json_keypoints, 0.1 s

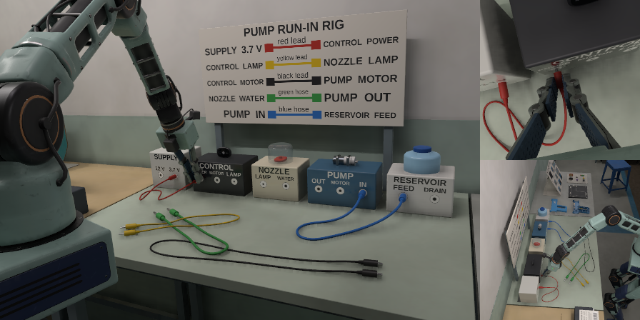R 627 350 63, 40 11 -91, 29 -96 1, 12. Base. Camera -161 -600 416, 70 67 -25, 68 -73 -6
{"arm": {"points": [578.7, 336.7, 172.0, 622.4, 365.3, 62.9, 631.5, 335.0, 63.1]}, "base": [0.0, 0.0, 0.000]}

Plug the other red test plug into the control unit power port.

{"arm": {"points": [590.4, 339.8, 171.9, 637.3, 362.9, 63.4, 642.9, 343.7, 63.6]}, "base": [-0.1, 0.0, 0.000]}
